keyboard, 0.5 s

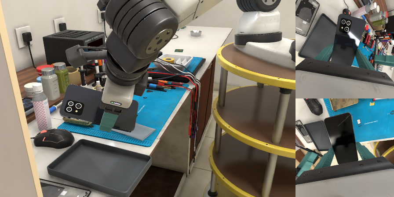R -45 228 713, 8 95 -29, 38 24 89, 75. L -84 261 534, -29 77 58, 13 -56 82, 75. Camera 1186, -1 41 91, 100 2 0

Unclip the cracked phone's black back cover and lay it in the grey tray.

R> d6 f59 s9 i11 e7 j2 x10 L> a11 f53 s22 k26 e14 l5 x10
